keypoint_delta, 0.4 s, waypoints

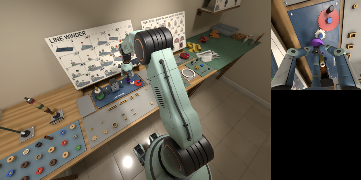R -64 583 583, 0 100 0, -14 0 -99, 20, tips 0 -16 146, 17 10 146, -15 10 146. Base. Camera 669, 0 80 60, 100 0 0

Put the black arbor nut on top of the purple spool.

R501501499516500472483500527t500508497i489495495m509494495
